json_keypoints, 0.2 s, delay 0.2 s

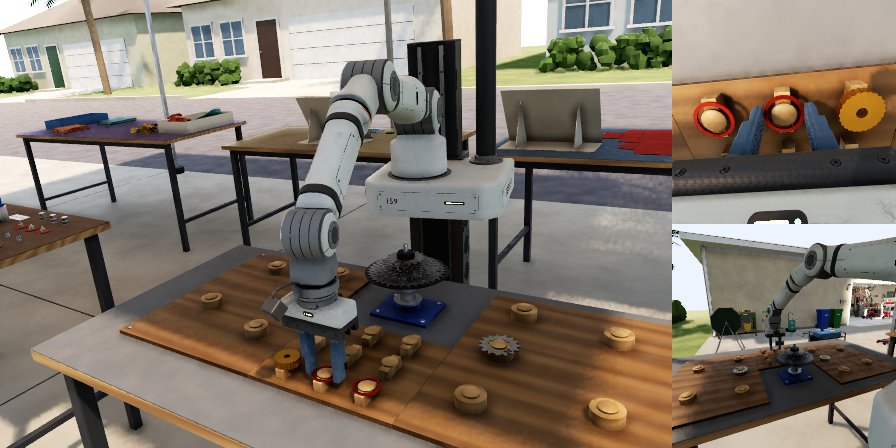R 780 37 28, 0 1 -100, -20 -98 -1, 42. Base. Camera 1446 383 514, -86 -40 -32, -39 92 -9
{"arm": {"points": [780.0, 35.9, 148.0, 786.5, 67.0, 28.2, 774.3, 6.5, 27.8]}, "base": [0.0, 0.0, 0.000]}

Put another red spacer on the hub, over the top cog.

{"arm": {"points": [764.9, 38.7, 195.5, 770.5, 65.1, 75.7, 760.2, 13.8, 75.4]}, "base": [-0.2, 0.0, 0.000]}
